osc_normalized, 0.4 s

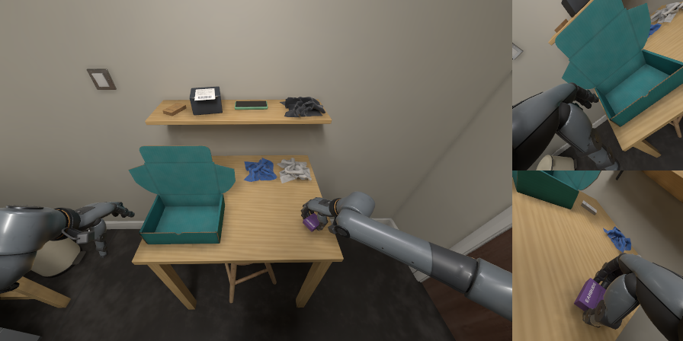R 553 -214 824, 3 1 -100, 81 59 3, 45, tips 17 12 124, 26 74 125, 6 74 125, -15 74 121. L 418 390 976, 0 0 -100, -100 0 0, 96, tips 16 13 122, 29 -106 123, 6 -107 125, -18 -107 121. Base. Head 0 42. Camera 134 0 1461, 74 0 -67, 0 -100 0

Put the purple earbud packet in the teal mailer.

[0.016, 0.344, 0.215, 0.001, 0.000, -0.145, 0.37, 0.000, 0.000, 0.000, 0.000, 0.000, 0.000, 0.000, 0.000, 0.000, 0.000, 0.000, 0.000, 0.000, 0.000, 0.000, 0.000, 0.000, 0.000, -1.00, 0.000, 0.000, 0.000, 0.000, 0.000, 0.000, 0.000, 0.000, 0.000, 0.000, 0.000, 0.000, 0.000, 0.000, 0.000, 0.000, 0.000]
